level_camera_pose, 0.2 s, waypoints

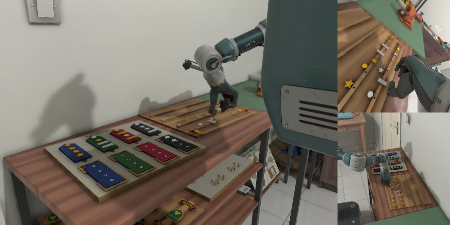R 177 279 856, -3 100 -4, 72 5 69, 19, tips 17 23 106, 17 71 108, 7 44 74, -10 41 66, -21 39 60. Base. Camera 1175, 0 30 95, 100 1 0
R544570464497600496572505569019t500500500i500500500m500500500r500500500l500500500 B500500500

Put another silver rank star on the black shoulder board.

R553571474496600496572505569020t500499500i500501500
